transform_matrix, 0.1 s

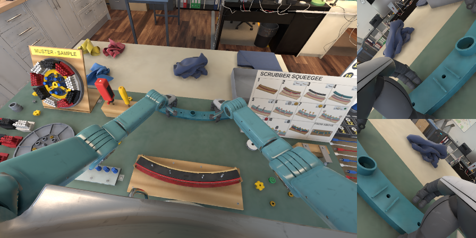R 600 -119 20, 5 1 -100, 97 22 5, 64, tips 15 7 124, 24 86 125, 6 87 125. L 598 119 19, 5 -1 -100, -98 21 -5, 64, tips 15 -7 124, 24 -86 126, 7 -86 125. Base. Camera 102 10 651, 57 8 -82, 14 -99 0
right matrix: -0.218 0.975 0.050 0.600 0.976 0.217 0.011 -0.119 0.000 0.051 -0.999 0.020; gripper: 0.064; thumb: 0.015 0.007 0.124; index: 0.024 0.086 0.125; middle: 0.006 0.087 0.125
left matrix: -0.213 -0.976 0.049 0.598 -0.977 0.213 -0.010 0.119 0.000 -0.050 -0.999 0.019; gripper: 0.064; thumb: 0.015 -0.007 0.124; index: 0.024 -0.086 0.126; middle: 0.007 -0.086 0.125
base: 0.000 0.000 0.000

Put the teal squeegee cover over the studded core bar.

right matrix: -0.217 0.975 0.052 0.600 0.976 0.217 0.011 -0.119 -0.001 0.053 -0.999 0.016; thumb: 0.015 0.008 0.124; index: 0.023 0.087 0.125
left matrix: -0.213 -0.976 0.052 0.598 -0.977 0.213 -0.010 0.119 -0.001 -0.053 -0.999 0.014; middle: 0.006 -0.087 0.125
